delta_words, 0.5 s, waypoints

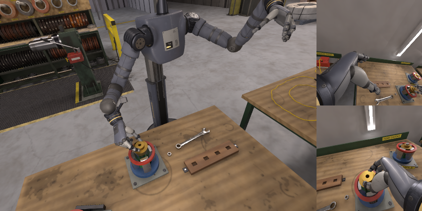R -142 549 417, 66 75 -8, -12 -1 -99, 19, tips 16 24 124, 14 71 125, 6 45 63, -10 43 56, -22 41 51. L 432 207 671, -66 59 -46, -56 2 83, 96, tips 15 12 123, 21 -106 124, 4 -106 125, -13 -107 122, -28 -104 102. Camera 722, -6 63 78, 99 10 0

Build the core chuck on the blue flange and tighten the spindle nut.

R down 37 away 1 tipaway 0 close 15t505532489i506467488m500500500r500499500l501499501 L away 1 tipaway 0
